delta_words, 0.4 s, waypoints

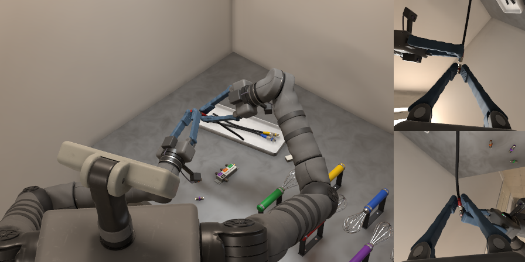R -23 1262 1429, -79 57 21, 10 47 -88, 9. L -61 1238 1400, 34 -15 93, -80 47 37, 8. Camera 1515, -3 68 73, 100 4 0

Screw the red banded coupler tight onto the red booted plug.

R right 0 close 9 L right 1 tipaway 0 close 8
